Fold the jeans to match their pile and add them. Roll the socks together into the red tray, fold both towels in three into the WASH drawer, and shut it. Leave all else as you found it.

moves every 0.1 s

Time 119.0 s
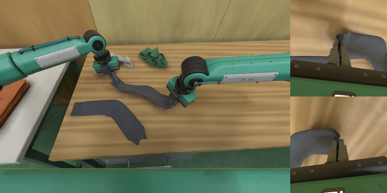C552 R531618332490598515558518421003e629551313 L462618367519598501598481505005e377566312 E500552

R482478487502499501500 L481478485500499498500
R481479486502499502500 L480480484500499497500
R481481486502500502500 L480480484500500496500
R480482486503500502500 L479482483500500496500
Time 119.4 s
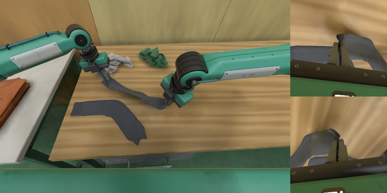C552 R523609326487598518558522422003e624547317 L454609360524597502597476505005e368563304 E500552

R479484485503499502500e483488511 L479483483500499496500
R478487484503499502500 L478487482500499496500
R477492484503499502500 L477491482500500496500
R477498484503499503500 L475498481500500496500
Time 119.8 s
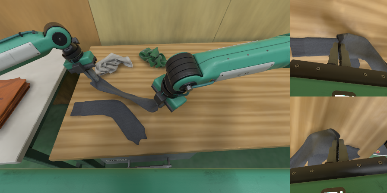C552 R515605321485596521559526423003e615543322 L446605354528596502596471506005e359562293 E500552

R477504484502499503500 L476504481500499496500e480500470
R478508484502499502500 L477509481500499496500e481500469
R479511485503499502500 L478511482500499497500
R480514485503499502500 L478514482500500497500
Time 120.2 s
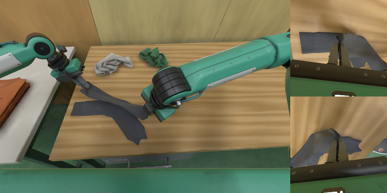C552 R505609314481595525559532425003e605545328 L434609346534594503594466507005e351562280 E500552

R481516485503499502500 L479515483500500497500
R482518486503500502500 L481518484500499497500
R484521487503500502500 L483520485500499497500
R485523488502499502500 L484522486500500497500
